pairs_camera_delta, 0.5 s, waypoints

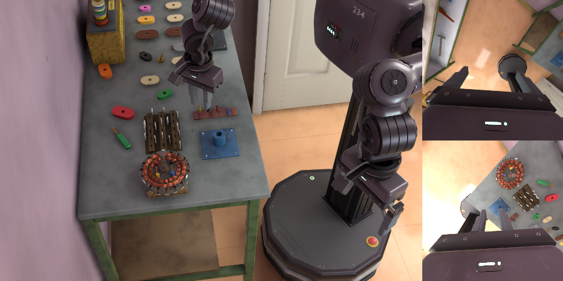R -27 -100 1298, 3 65 76, -85 -38 36, 28. L 279 121 938, 3 64 77, -53 -64 56, 110. Base. Camera 1269, -3 -65 -76

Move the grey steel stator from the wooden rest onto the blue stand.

R: position x=-35 y=+30 z=+35 rotation rx=+0.9 ry=+22.7 rz=+26.7 | L: position x=+0 y=+0 z=+0 rotation rx=+0.1 ry=+0.0 rz=+0.0 | base forward=+0 left=+0 turn_left=+0.0
